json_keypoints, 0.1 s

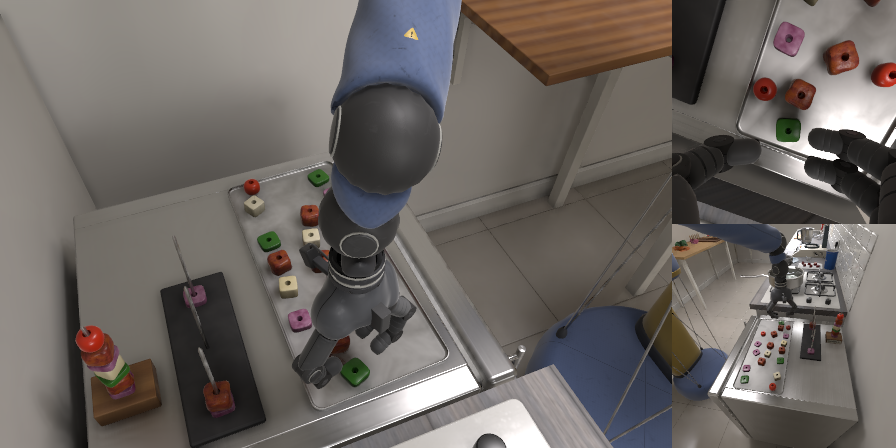R 851 39 914, 1 0 -100, -92 -38 -1, 42, tips 0 -33 158, 15 32 160, -15 31 160. Camera 971 361 1548, -20 -64 -74, -95 31 -1
{"arm": {"points": [849.2, 39.2, 1034.3, 879.3, 51.2, 914.7, 821.9, 27.5, 914.0], "thumb": [0.0, -33.0, 158.2], "index": [15.2, 31.9, 160.3], "middle": [-15.2, 31.2, 160.4]}}

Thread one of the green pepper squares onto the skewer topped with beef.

{"arm": {"points": [844.4, 37.3, 1031.9, 873.6, 49.3, 912.1, 816.5, 24.9, 911.8], "thumb": [0.0, -32.3, 158.2], "index": [15.2, 31.7, 160.2], "middle": [-15.2, 31.1, 160.5]}}
